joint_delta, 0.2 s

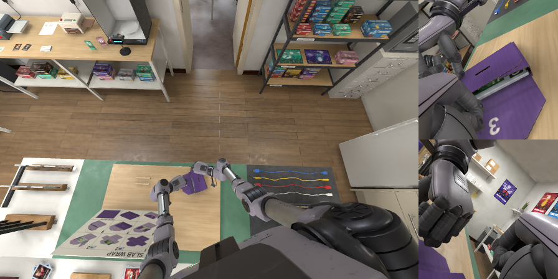R joints 5 -8 41 97 -47 -133, 365 46 53, 34 47 -81, 47 66 58, 6, tips 15 20 108, 22 42 64, 5 40 64, -11 38 59, -27 36 54. L joints -2 -1 62 45 -61 -102, 299 138 12, 1 -6 -100, -19 98 -6, 12, tips 15 -15 109, 22 -41 64, 5 -44 75, -11 -40 66, -27 -38 60. Torso joints 760. Base. Camera 210 -19 1026, 31 -12 -94, -36 -93 0

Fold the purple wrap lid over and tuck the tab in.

R509506472532481468502t500498500i500500500m500500500r500499501l500499500 L491498519499492508498t500498499i501500500m500500500r500501501l500500500 T499 B500500500
